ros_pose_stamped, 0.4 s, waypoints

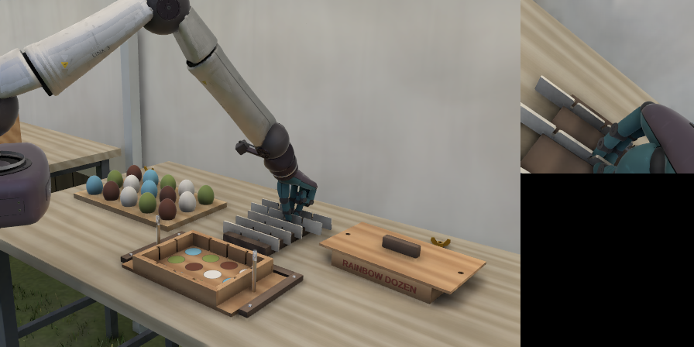R 689 90 39, 0 0 -100, 86 51 0, 0, tips 15 39 124, 24 52 126, 7 52 125, -10 40 58, -22 40 52. Base. Camera 153 -1003 515, 37 88 -29, 93 -37 3
pose: {position: {x: 0.6891, y: 0.0903, z: 0.0393}, orientation: {x: -0.494, y: -0.869, z: 0.000, w: 0.001}}
gripper: {position: 0.0000}
thumb: {thumb_x: 0.0151, thumb_y: 0.0393, thumb_z: 0.1243}
index: {index_x: 0.0237, index_y: 0.0524, index_z: 0.1255}
middle: {middle_x: 0.0070, middle_y: 0.0525, middle_z: 0.1254}
ring: {ring_x: -0.0098, ring_y: 0.0403, ring_z: 0.0579}
little: {little_x: -0.0215, little_y: 0.0404, little_z: 0.0520}
base: {forward: 0.0000, left: 0.0000, turn_left: 0.000}

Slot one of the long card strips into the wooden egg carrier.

pose: {position: {x: 0.6831, y: 0.0866, z: 0.0717}, orientation: {x: -0.495, y: -0.869, z: 0.001, w: -0.003}}
thumb: {thumb_x: 0.0163, thumb_y: 0.0525, thumb_z: 0.1194}
index: {index_x: 0.0218, index_y: 0.0446, index_z: 0.1225}
middle: {middle_x: 0.0056, middle_y: 0.0465, middle_z: 0.1222}
ring: {ring_x: -0.0099, ring_y: 0.0406, ring_z: 0.0576}
little: {little_x: -0.0212, little_y: 0.0406, little_z: 0.0516}
base: {forward: -0.0001, left: 0.0000, turn_left: 0.000}
